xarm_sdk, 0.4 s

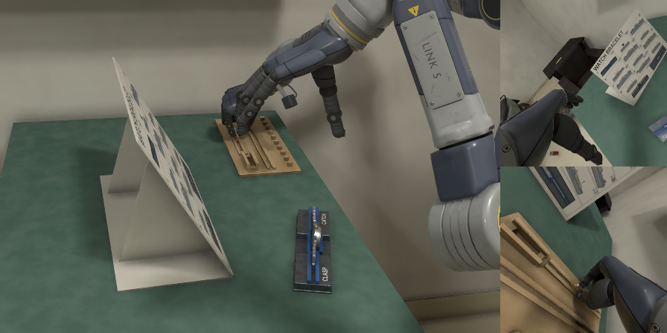R 626 -353 33, 14 -35 -93, 93 37 0, 0, tips 15 38 124, 16 54 126, 7 44 67, -10 41 60, -21 41 55. L 437 321 342, 0 0 -100, -100 0 0, 96, tips 15 12 123, 21 -106 124, 4 -106 125, -13 -107 122, -28 -104 102. Base. Camera 370 1132 676, 13 -89 -44, -99 -16 3
right.set_servo_cartesian([626.0, -352.5, 33.1, 179.8, 21.9, 111.8])
right.set_gripper_position(0)
right.move_thumb(15.0, 38.0, 124.3)
right.move_index(16.3, 53.6, 125.9)
right.move_middle(6.5, 43.7, 67.5)
right.move_ring(-9.6, 40.5, 60.4)
right.move_little(-20.9, 40.6, 54.6)
left.set_servo_cartesian([437.4, 320.5, 341.6, -179.9, -0.1, -90.0])
left.set_gripper_position(850)
left.move_thumb(15.0, 12.0, 123.1)
left.move_index(21.1, -105.7, 124.2)
left.move_middle(4.0, -106.2, 125.3)
left.move_ring(-12.5, -106.9, 121.5)
left.move_little(-28.1, -104.4, 102.2)
base.move(0.0, 0.0, 0.0)

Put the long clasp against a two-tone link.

right.set_servo_cartesian([623.3, -346.1, 71.6, 179.8, 22.0, 113.7])
right.move_thumb(15.7, 44.7, 122.2)
right.move_index(17.2, 46.1, 123.2)
right.move_middle(6.5, 43.6, 67.0)
right.move_ring(-9.7, 40.8, 60.2)
right.move_little(-20.9, 40.6, 53.6)
left.set_servo_cartesian([437.2, 320.4, 341.6, -179.9, -0.1, -90.0])
base.move(0.1, 0.0, 0.0)
